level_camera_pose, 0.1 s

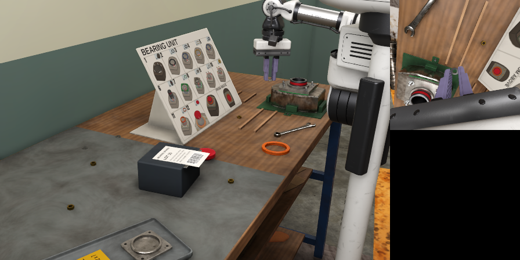R 247 374 1384, 0 100 -1, -100 0 -7, 14. Base. Camera 1360, 0 38 93, 100 0 0
R562593596500600499400500493014 B500500500

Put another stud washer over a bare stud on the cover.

R570593608500600500400500492011
